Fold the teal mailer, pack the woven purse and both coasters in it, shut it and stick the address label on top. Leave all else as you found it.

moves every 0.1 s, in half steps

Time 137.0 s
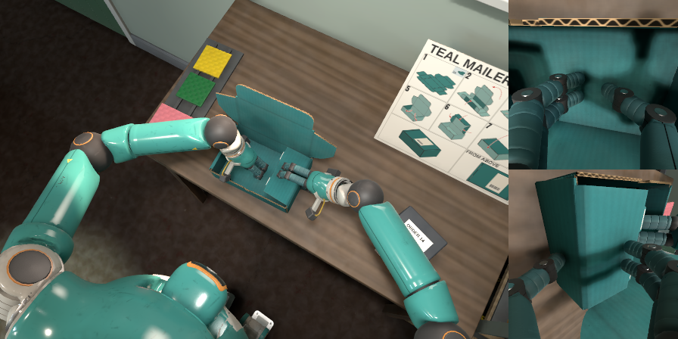C572 R507742317444574537432433531064t500459645i512542646m488539647e564683225 L478754330520598495417520552018t500518644i512483647m488482647e393701326

R498510508497502484500 Lt500515505
hold
Ri500499500
Ri500498500
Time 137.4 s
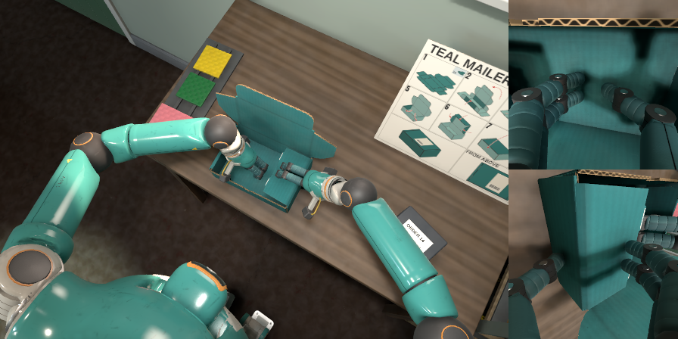C572 R507742317447577537430436532065t500459645i512543646m488539647e563681228 L478754330520598495417520552018t500517644i512483647m488482647e393701326

R500506504498500494500t500502500m500498500
R498514504499502480500t500506500i500495500m500495500
R496520506499504468500
R496522506502504462500t500506500i500494500m500495500
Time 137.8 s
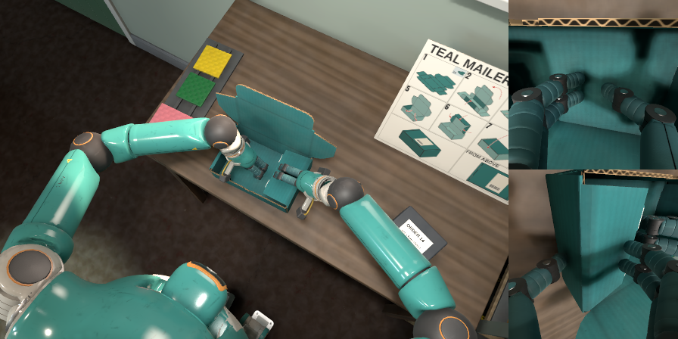C572 R507744317459583538422446533059t500463645i512541646m488537647e563676231 L478754330520598495417520552018t500517644i512483647m488482647e393701326

R498520506504506462500t500505500i500493500m500495500
R500520506503508464500t500505500i500493500m500495500
R502518506505508466500t500505499i500494500m500495499
R504516506507508468500t500505499i500494500m500496499
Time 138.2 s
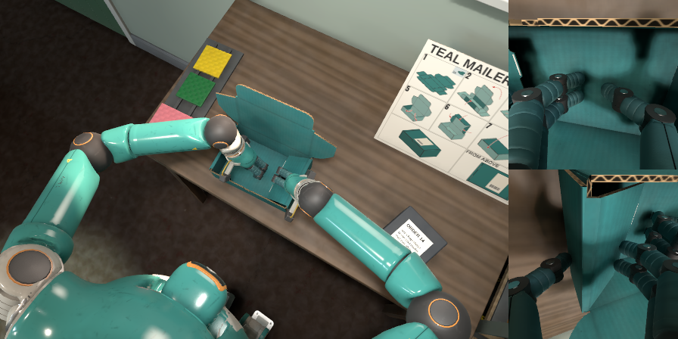C572 R507748318488589544411470536048t500468645i512535646m488530646e559672237 L478754330520598495417520552018t500517644i512483647m488482647e393701326

R506516506507508470500t500505499i500494499m500496499
R506514506507508470500m500497500
R506512506509510470500t500504500i500495500m500497500 Lt500516504
R508512504511512470500t500504500i500495500m500497500 L498524500
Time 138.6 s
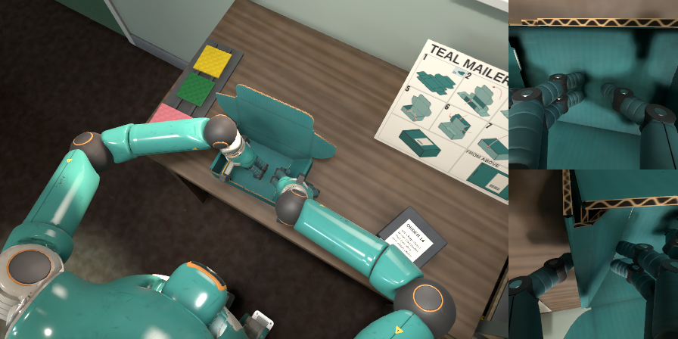C572 R509750319508587549409485540041t500472644i512532646m488527646e555674242 L478754330520598495417520552018t500517644i512483647m488482647e393701326

R510512502513512471500t500504500m500497500e477514523 L500516500
R510510502515510475500t500503500i500494500m500497500 L502498498
R508504502515508479500t500503500i500494500m500497500 L502476500498502496500
R508502500513508483500t500504499i500493499m500496499 L504450502494502490500t500510503
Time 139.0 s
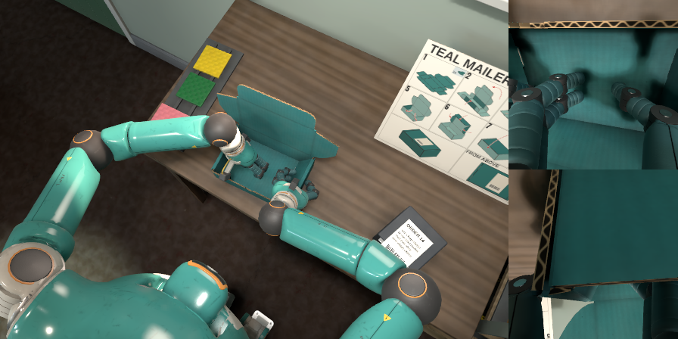C572 R511751320529576558411498546032t500476645i512528646m488523646e551678246 L479751330522597493417522552032t500531648i512483647m488482647e393700326

R504502500508504488500t500505499i500493499m500495499 L506452500t500495500
R500504498t500507498i500493499m500495499 Lt500489498
Rt500508498i500493499m500496500 Lt500489497
Rt500508498i500492499m500496500
